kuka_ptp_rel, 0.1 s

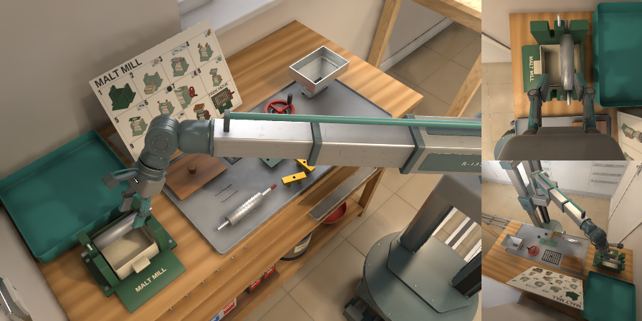R joints 41 94 186 186 21 -68 135, 804 -546 154, 54 -3 -84, 0 -100 4, 46. Torso joints 616. Base. Camera 909 -20 970, -39 -46 -79, -76 65 -1

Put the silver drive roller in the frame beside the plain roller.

PTP_REL {A1 0.79, A2 0.98, A3 -9.2, A4 -9.2, A5 0.12, A6 -1.59, A7 -0.20}
